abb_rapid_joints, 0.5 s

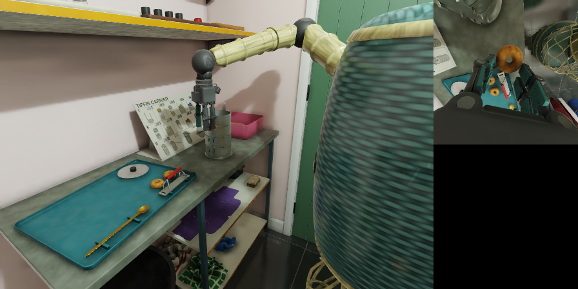R joints 129 55 53 121 -73 -76 -1, 622 -257 213, 1 1 -100, -85 53 0, 48. Torso joints 609. Base. Camera 192 504 471, 42 -83 -37, -90 -44 -3
MoveAbsJ [129.5,55.1,52.9,120.8,-72.9,-76.2,-1.1], vmax, fine, tool0;
g_MoveTo 47.9;
Set_torso [609.0];
Set_base [0.0,0.0,0.0];

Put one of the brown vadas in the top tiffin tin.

MoveAbsJ [137.1,67.7,51.0,120.8,-73.1,-86.7,-9.7], vmax, fine, tool0;
g_MoveTo 46.0;
